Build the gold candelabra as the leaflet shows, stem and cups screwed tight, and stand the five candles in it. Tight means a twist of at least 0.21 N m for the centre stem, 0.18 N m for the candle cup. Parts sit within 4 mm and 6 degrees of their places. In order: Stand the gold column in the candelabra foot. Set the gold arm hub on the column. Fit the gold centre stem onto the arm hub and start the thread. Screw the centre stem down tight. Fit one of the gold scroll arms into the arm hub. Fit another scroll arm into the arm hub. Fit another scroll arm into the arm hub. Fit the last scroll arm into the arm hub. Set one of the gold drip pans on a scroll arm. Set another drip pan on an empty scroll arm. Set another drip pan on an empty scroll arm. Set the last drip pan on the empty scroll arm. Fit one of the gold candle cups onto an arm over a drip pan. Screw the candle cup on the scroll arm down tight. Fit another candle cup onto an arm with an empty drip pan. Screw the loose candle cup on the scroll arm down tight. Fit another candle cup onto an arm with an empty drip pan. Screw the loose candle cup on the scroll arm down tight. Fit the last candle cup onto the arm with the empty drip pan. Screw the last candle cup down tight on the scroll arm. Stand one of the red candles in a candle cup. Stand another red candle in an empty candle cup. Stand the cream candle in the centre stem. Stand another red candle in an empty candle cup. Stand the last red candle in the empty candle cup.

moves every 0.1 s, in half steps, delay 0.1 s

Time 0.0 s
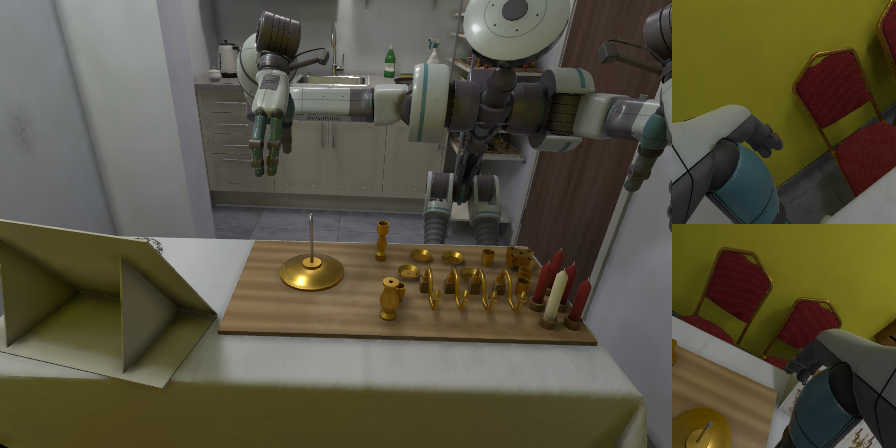C527 R466565455499600500485500401119t521486652i530630654m506630655e440563578 L613557384500600500515500599119t522514652i530370654m506370654e717550444

hold
R500496500 L500496500
R500486500e501488502 L500486500e488512495
R501472502e502474504 L501472502e480514492
R501460502e501458506 L501460502e479504494
R501454502500500500500e502446508 L499452503e478492495
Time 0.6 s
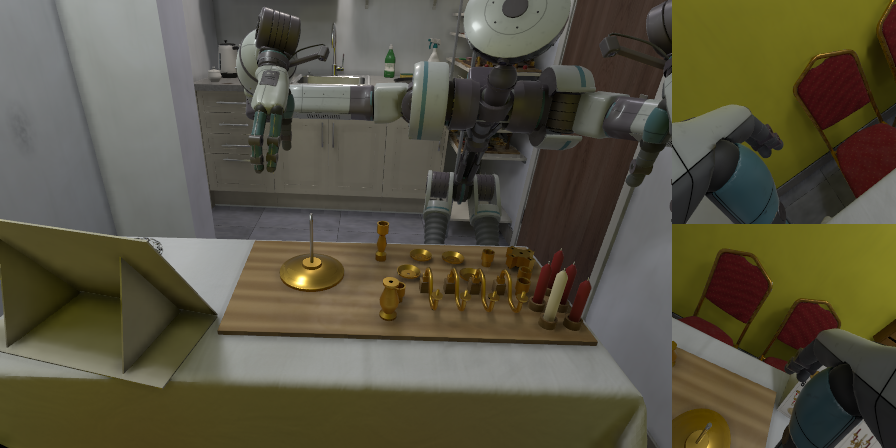C527 R466560455499600500485500401119t521486652i530630654m506630655e440558578 L613552384500600500515500599119t522514652i530370654m506370654e714551443

R500444500e502434508 L498442501e476484496
R500448500e502436508 L500448500e479480499
R500448500e502438508 L500450500e485474501
R500452500e502442508 L500454500e487472502
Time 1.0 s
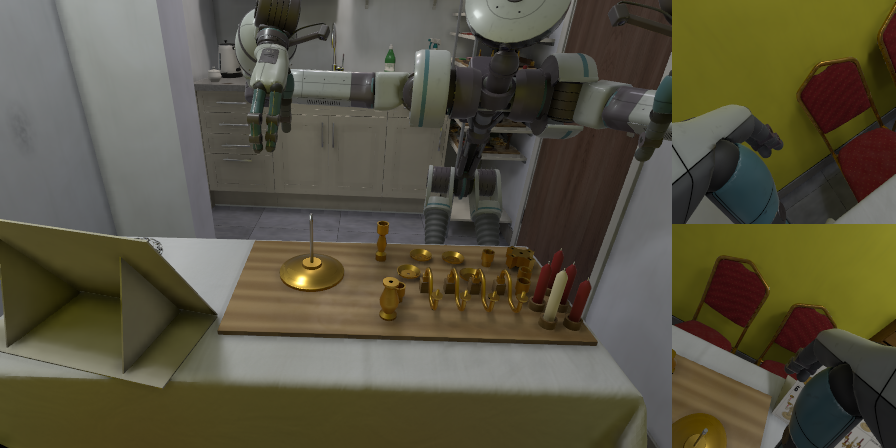C527 R467550455499600500485499401119t521486652i530630654m506630655e440544580 L613541384500600500515500599119t522514652i530370654m506370654e710547442

R500448500498500501500e503436510 L500450500497500499500e486470503
R500450500e502438508 L498452501e487468502
R499460498e501442506 L498454501e487468502
R499458498e501438506 L500454500e487468502
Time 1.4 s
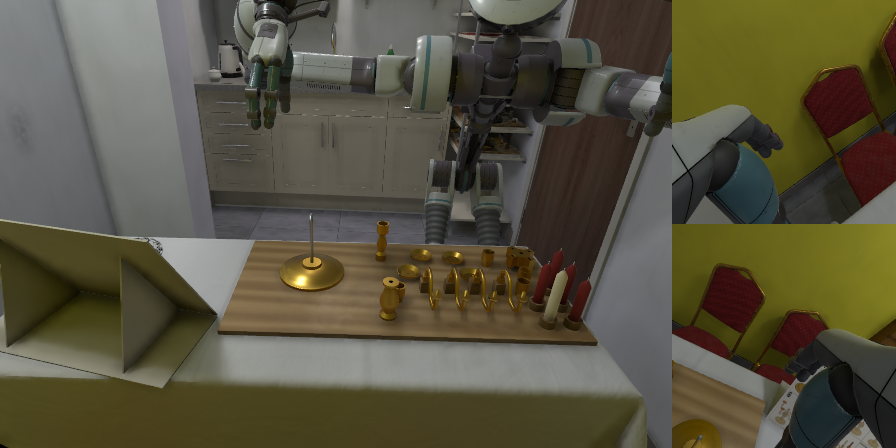C527 R466540455499600499485499401119t521486652i530630654m506630655e440532582 L613532385500600499515501599119t522514652i530370654m506370654e707541443

R499454498e502436508 L502452499e487466502
R500450500e503436510 L500454500e487468502
R500456500e502440508 L500456500e487470502
R500454500e503438510 L498456501e486470503
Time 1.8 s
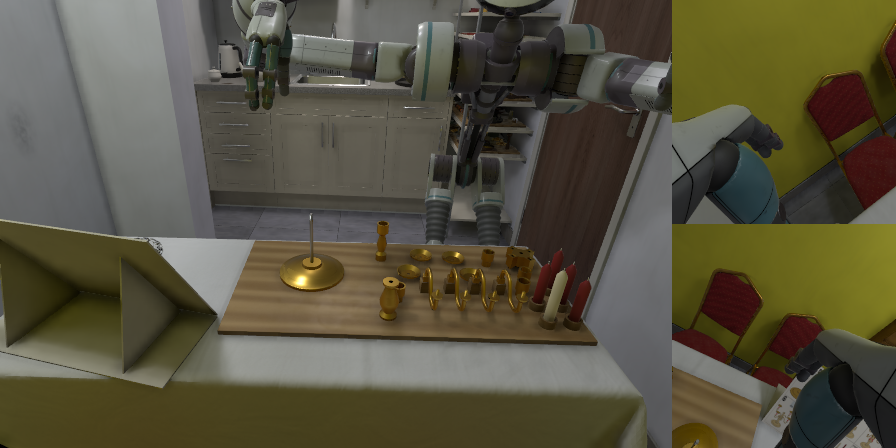C527 R467531455499600499485499401119t521486652i530630654m506630655e441519584 L613523385500600499515501599119t522514652i530370654m506370654e704534443

R500454500e503434510 L500454500e487468504
R500454500e503430512 L500454500e487468504
R500458500e504430513 L500458500e485472505
R500468500e503434512 L499468498e486478507
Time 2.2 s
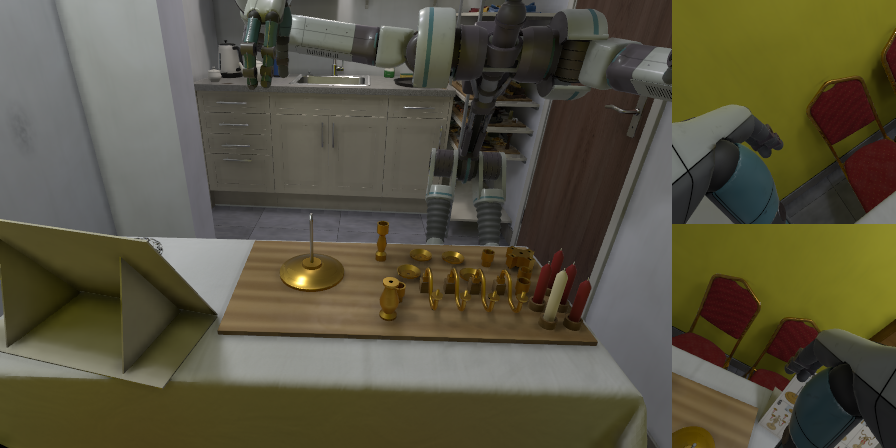C527 R466522455499600499485499401119t521486652i530630654m506630655e442504586 L613513385500600499515501599119t522514652i530370654m506370654e702528444

R499480498e503446510 L498482496502500499500e486490507
R499494498502500499500e503470505 L498498496e486506503
R499504498e500492500 L499506498e488514499
Re500502500
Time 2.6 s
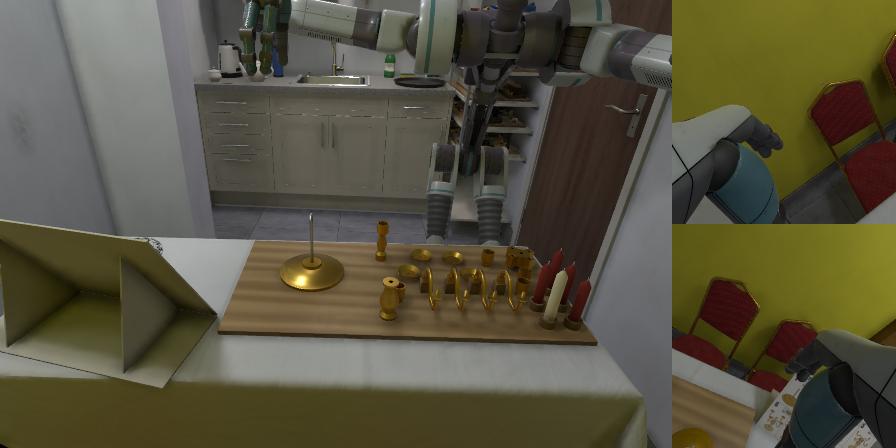C527 R466520455499600500485500401119t521486652i530630654m506630655e442497587 L613511384500600500516500599119t522514652i530370654m506370654e699529445

L500492500
hold
hold
hold
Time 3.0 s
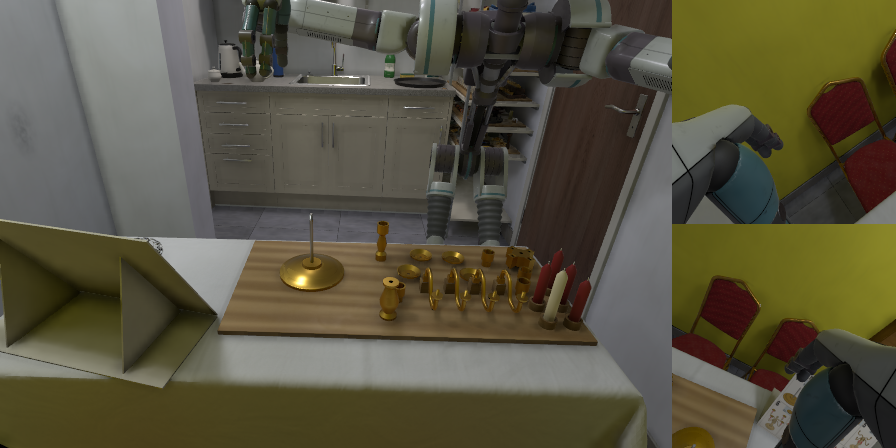C527 R466519455499600500485500401119t521486652i530630654m506630655e442497587 L613511384500600500516500599119t522514652i530370654m506370654e699528444

B500497500
B500494500
B499490500
B499486500
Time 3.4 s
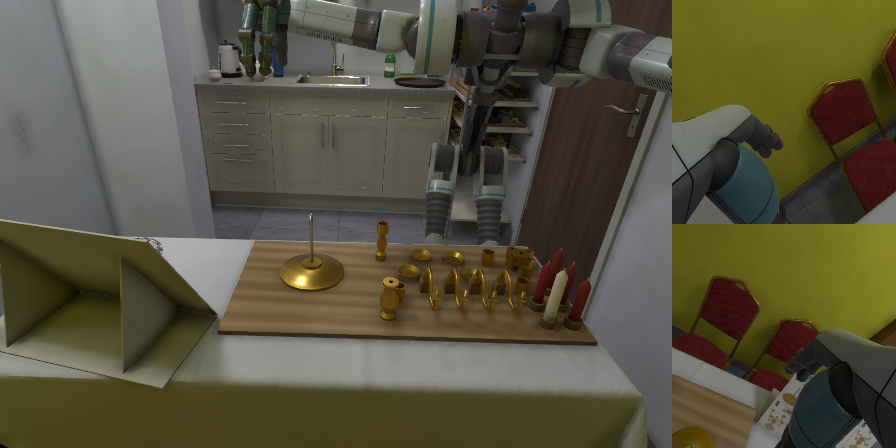C527 R465519455499600500485500401119t521486652i530630654m506630655e440497588 L612511384500600500515500599119t522514652i530370654m506370654e697528445

B498482500
B498478500
B498475500
B498472500
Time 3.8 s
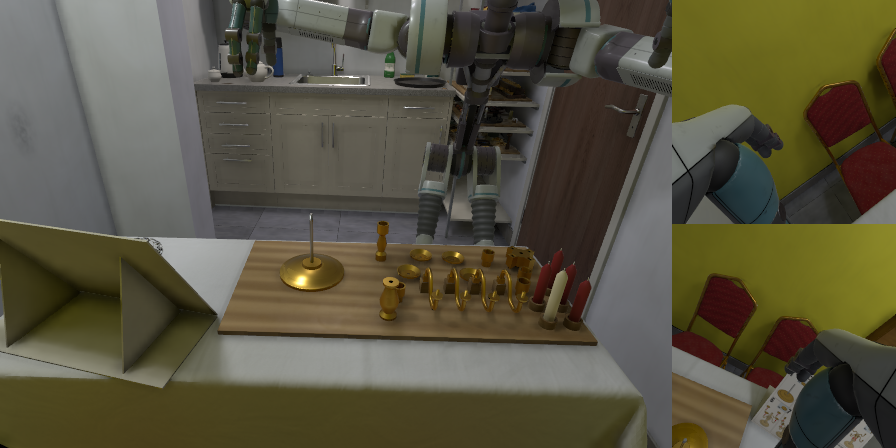C527 R457519457499600500485500401119t521486652i530630654m506630655e432497590 L603511387500600500516500599119t522514652i530370654m506370654e689528447

B498469500
B497467500
B497464501
B497462501
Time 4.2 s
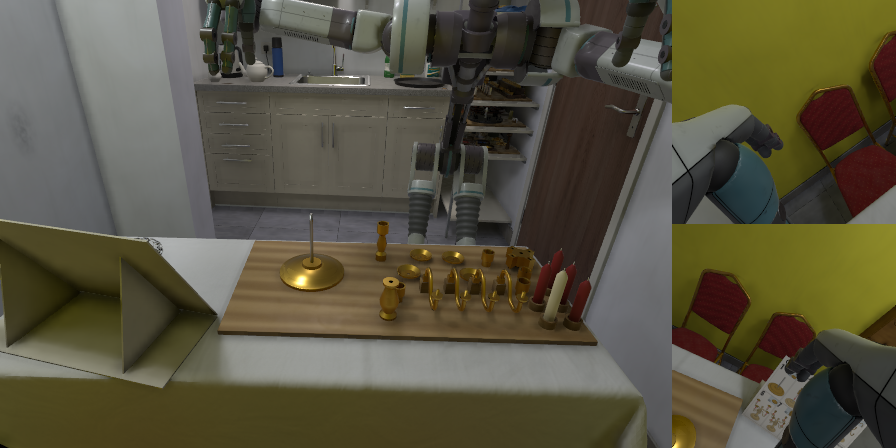C527 R444519460499600500485500401119t521486652i530630654m506630655e420497593 L590511389500600500515500599119t522514652i530370654m506370654e676528450

B497460500
B497460500
B497459500
B497458501
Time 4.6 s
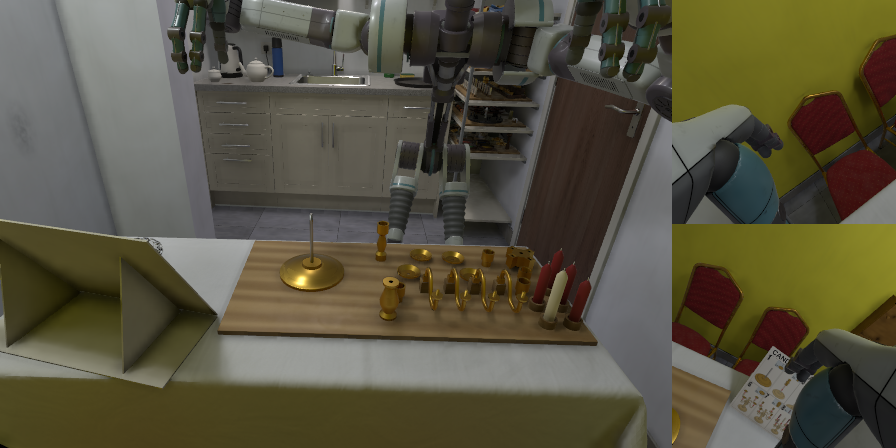C527 R430519463499600500485500401119t521486652i530630654m506630655e404497596 L576511393500600500515500599119t522514652i530370654m506370654e661528454

B497457500
B496458500
B496459500
B497459500
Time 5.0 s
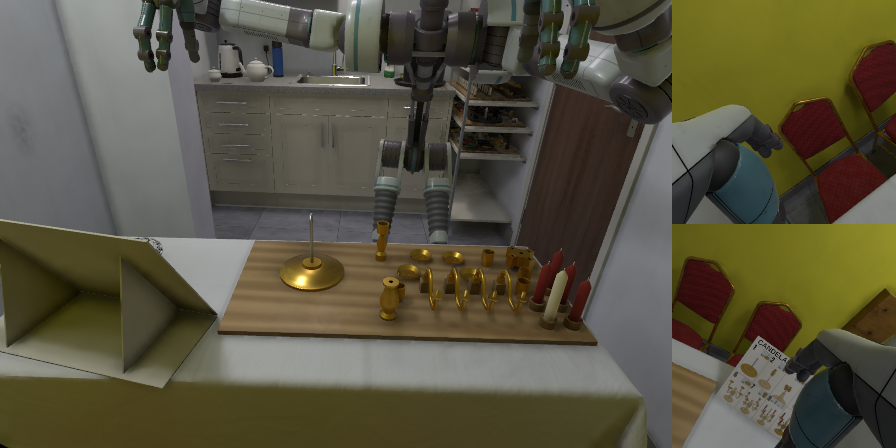C527 R413519467499600500485500401119t521486652i530630654m506630655e387497600 L560511397500600500515500599119t522514652i530370654m506370654e644528458

B497460500
B497462500
B497464501
B498467501
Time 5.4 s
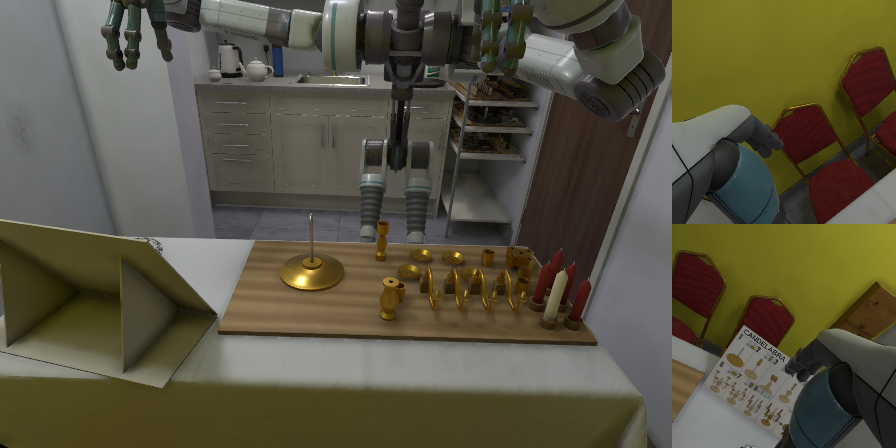C527 R396519471499600500485500401119t521486652i530630654m506630655e372497603 L543511401500600500515500599119t522514652i530370654m506370654e629528461

B498469500
B498472500
B498475500
B498478500
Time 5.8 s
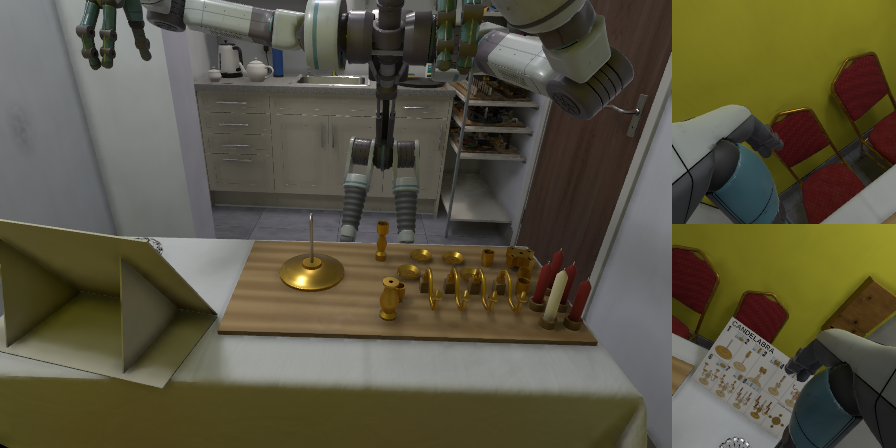C527 R386519473499600500485500401119t521486652i530630654m506630655e361497606 L533511403500600500515500599119t522514652i530370654m506370654e618528464

B498482500
B499486500
B499490500
B500493500
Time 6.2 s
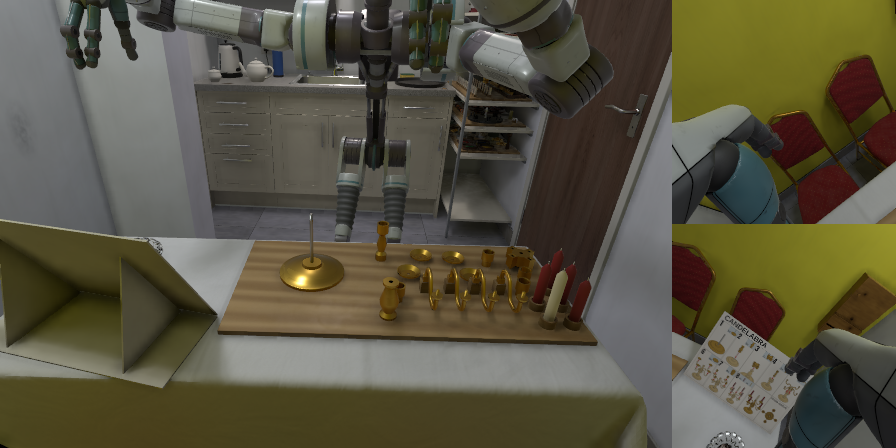C527 R380519475500600500485500401119t521486652i530630654m506630655e355497607 L526510405500600500515500599119t522514652i530370654m506370654e612528465

hold
hold
hold
hold
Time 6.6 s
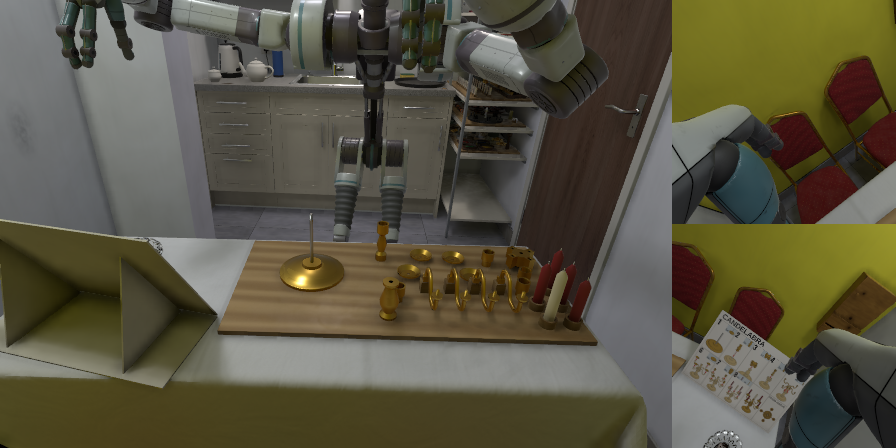C527 R379519475499600500485500401119t521486652i530630654m506630655e354497607 L525511405500600500515500599119t522514652i530370654m506370654e611528466

hold
hold
E502500
E519497
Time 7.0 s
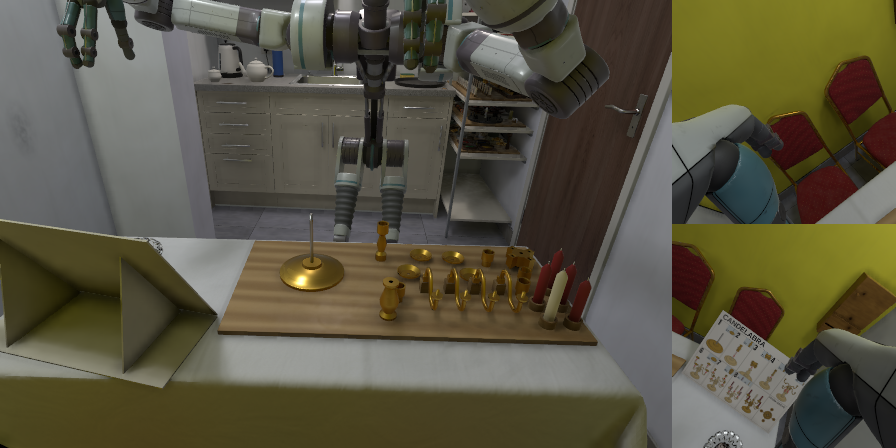C527 R379519475499600500485500401119t521486652i530630654m506630655e354497607 L525510405500600500515500599119t522514652i530370654m506370654e611528466

E548492
E582485
E606481
E612480
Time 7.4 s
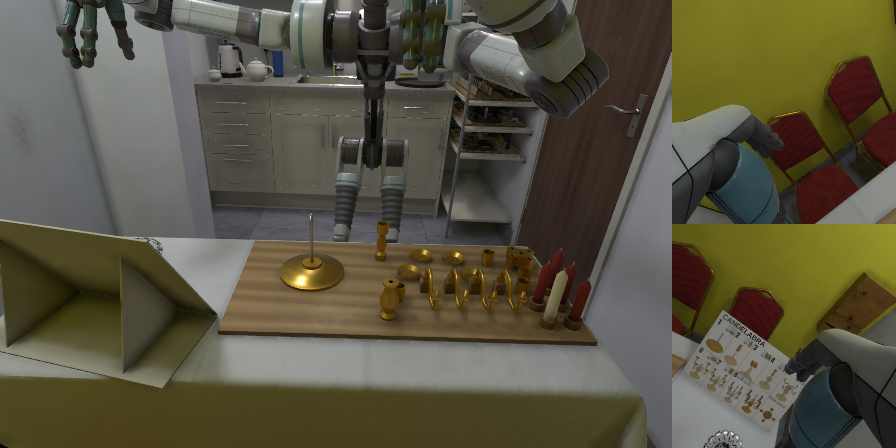C527 R379519475499600500485500401119t521486652i530630654m506630655e354497607 L525511405500600500515500599119t522514652i530370654m506370654e611528466

E596483
E563489
hold
hold
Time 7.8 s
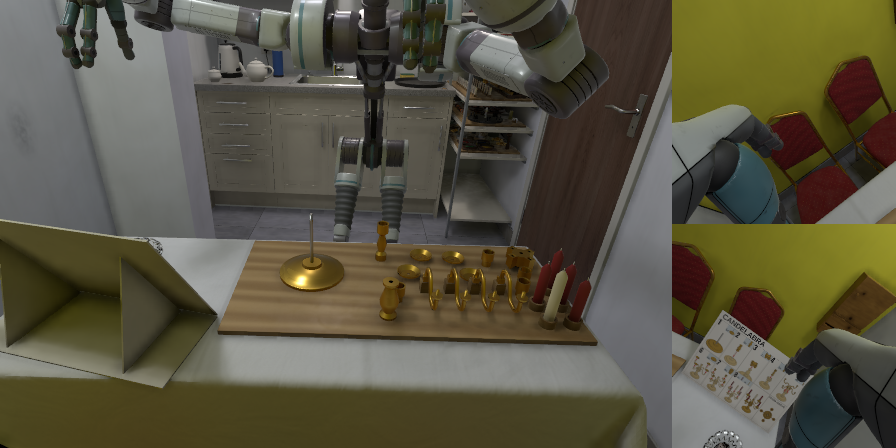C527 R379519475499600500485500401119t521486652i530630654m506630655e354497607 L525511405500600500515500599119t522514652i530370654m506370654e611528466

hold
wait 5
Li502500500m501500500
Li503500500m502500500
Li503500500m503500500
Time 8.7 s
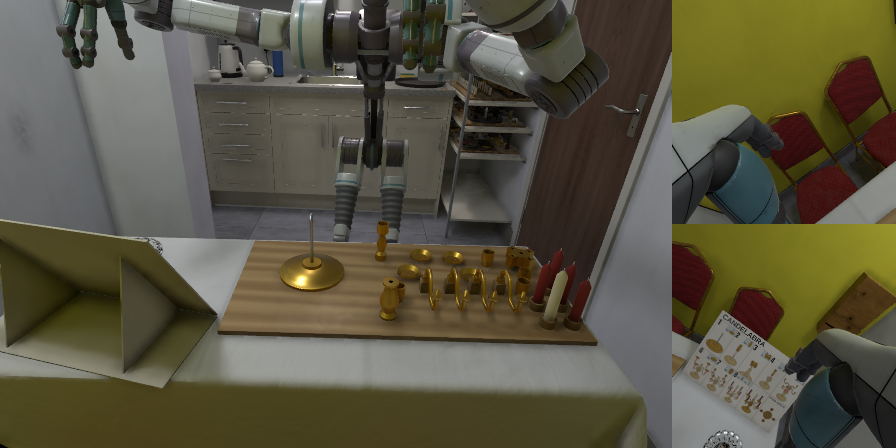C527 R379519475499600500485500401119t521486652i530630654m506630655e354497607 L525511405500600500515500599119t522514652i532371654m507370654e611528466

hold
hold
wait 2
L500518502t500499500i500504501m500502500e518498505
L499538504t500495501i500508501m500505500e537494511
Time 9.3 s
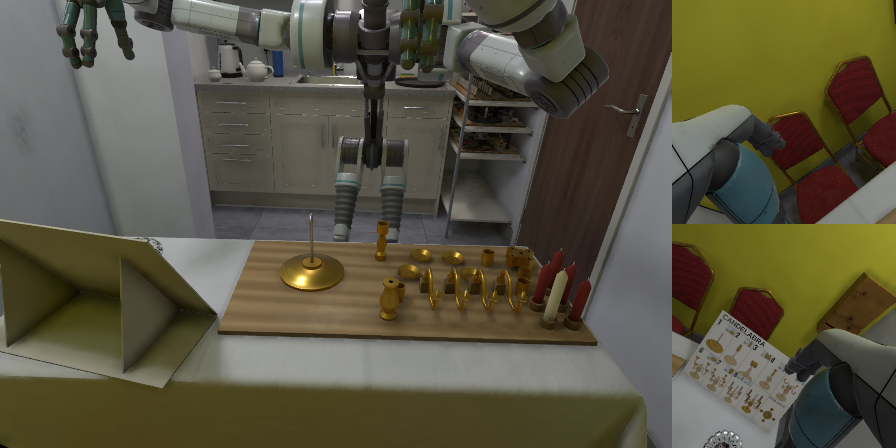C527 R379519475499600500485500401119t521486652i530630654m506630655e354497607 L525511405500600500515500599119t522513652i533372654m509370654e612528466

L501570508t500492501i500510500m500508500e554494518
L500592512t500490501i500510500m500510500e553518522
L500618516t500490500i501510500m500511500e543552524
L498628516t500490500i501510500m500511500e533572525
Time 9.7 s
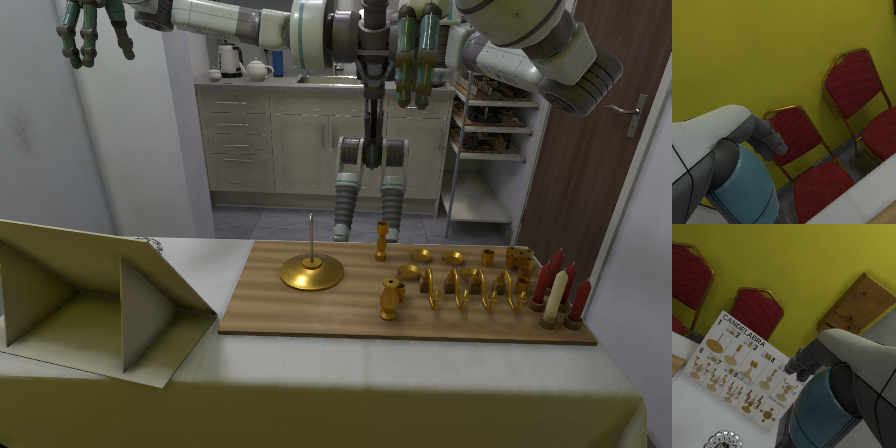C527 R379519475499600500485500401119t521486652i530630654m506630655e354497607 L525529407501600500515500599097t522502653i533386655m509382654e622532470

L498632516t500490500i500510500m500511500e530574527
L498634516500498500500t500489500i500510500m500511500e528572528
L500630514t500489500i500511500m500511500e526568530
L500630516t500489500i500505500m500510500e524566532
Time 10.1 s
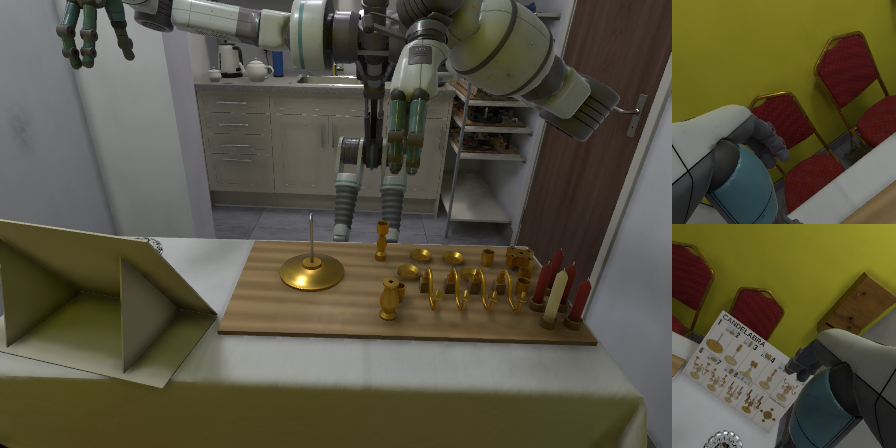C527 R379519475499600500485500401119t521486652i530630654m506630655e354497607 L525555410501600499514500599070t522489653i534399655m509396654e627546475

L500632516t500496500i500505500m500505500e521566533
L498632512502498502500t500497500m500504500e519562533
L499632510t500497500e515560535
L499632510t499500500m500501500e511564534
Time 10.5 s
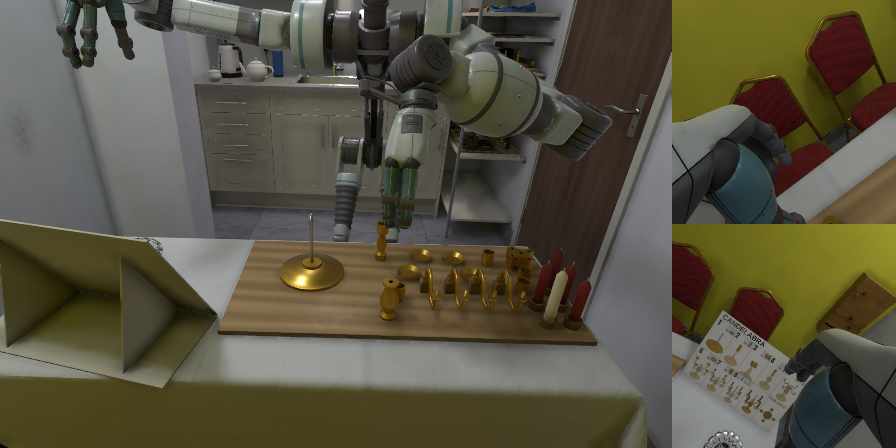C527 R379519475499600500485500401119t521486652i530630654m506630655e354497607 L524581412500600501513499599059t522483653i534404655m509403654e631558482

L499618508t500495500i500503500m500503500e503566535
L499604506t500499500i500501500m500501500
L500574502t500497500i500501500m500501500
L502552502t499500500i500499500m500499500
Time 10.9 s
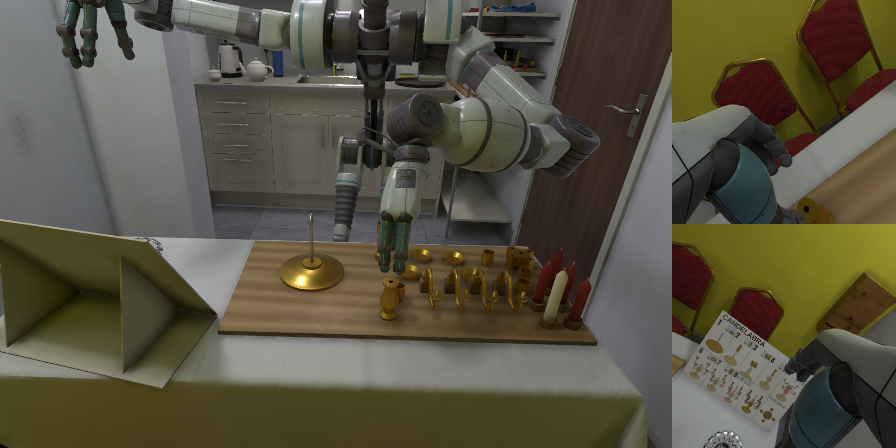C527 R379519475499600500485500401119t521486652i530630654m506630655e354497607 L524602414500600501513499599055t522480653i534405655m509405654e631569488

L500524500
Li500499500
hold
hold
L501512504t500496500i500504500m500503500
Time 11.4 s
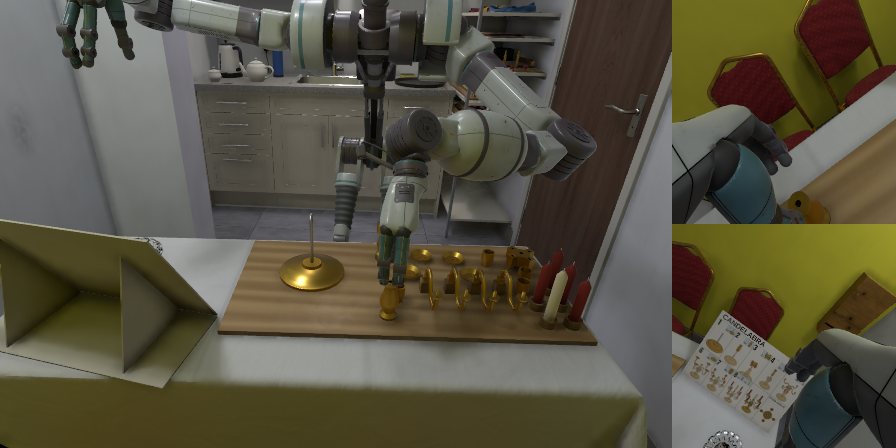C527 R379519475499600500485500401119t521486652i530630654m506630655e354497607 L524605414500600500513500599055t521480653i534404655m509404654e631571489

L505526511t500495500i500505500m500505500
L504540515i500505500m500505500
L504542513498500500500t500496500i500505500m500505500
L503538508t500496500i500505500m500505500
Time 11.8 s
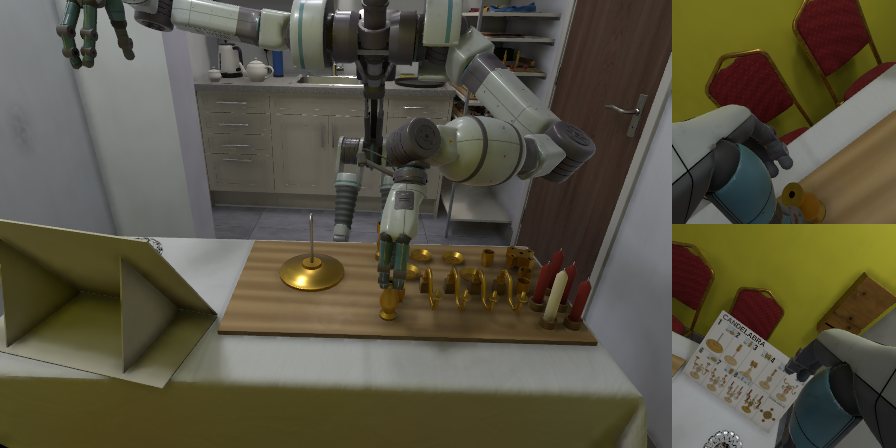C527 R379519475499600500485500401119t521486652i530630654m506630655e354497607 L525612416500600500513500599044t521475653i534410655m509410654e632574491

L502524502t500496500i500505500m500505500
L500512500t500496500i500505500m500505500
Lt500496500i500505500m500505500
Lt500495500i500505500m500505500
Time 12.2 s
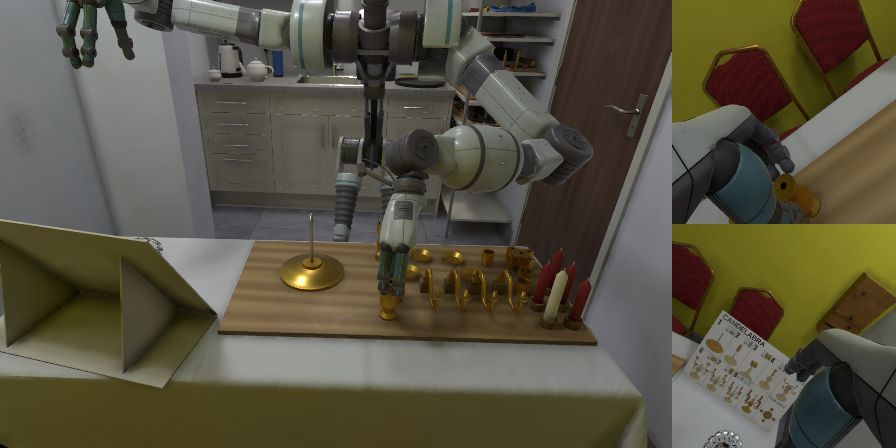C527 R379519475499600500485500401119t521486652i530630654m506630655e354497607 L525615416500600500513500599032t521470653i534418655m509417654e633575492

Lt500495500i500505500m500505500
Lt500495500i500501500m500505500
Lt500495500m500505500
Lt500496499i499504499m500502499
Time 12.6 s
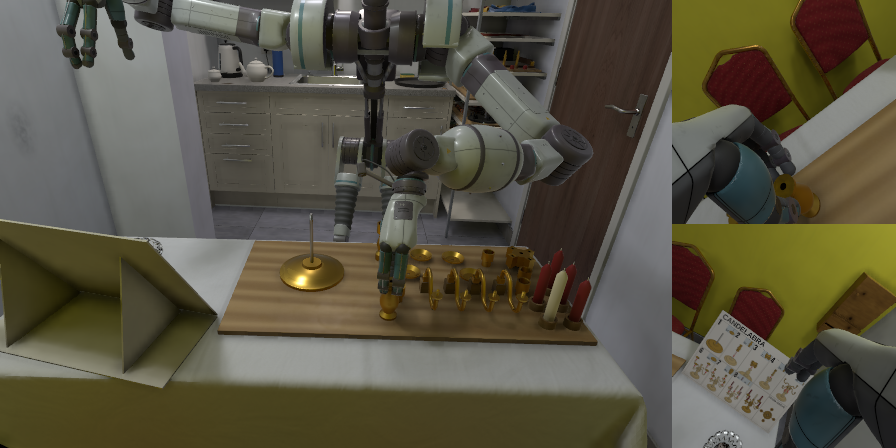C527 R379519475499600500485500401119t521486652i530630654m506630655e354497607 L525615416500600500513500599024t521465654i534420655m509421655e633575492

Lt501487496i499510498m500506497
Lt502481494i498512497m500509496
hold
Lt502481495i498512497m499509497
L500498500
